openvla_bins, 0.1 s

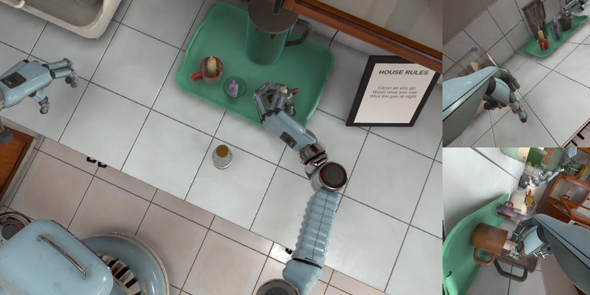R 147 -134 975, 31 -84 45, -93 -37 -4, 21, tips 16 69 127, 26 106 128, 6 106 127, -10 65 58, -22 62 51. L -395 -127 942, -3 32 95, -59 76 -28, 75, tips 16 -43 128, 25 -135 128, 7 -135 128, -9 -63 71, -20 -61 63. Camera 1049, 0 -15 -99

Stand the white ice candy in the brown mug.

128 128 128 128 128 128 68 128 126 128 128 131 128 128 132 128 128 128 130 128 128 130 128 128 128 128 128 128 177 128 128 128 128 128 128 128 128 128 128 128 128 128 128 128
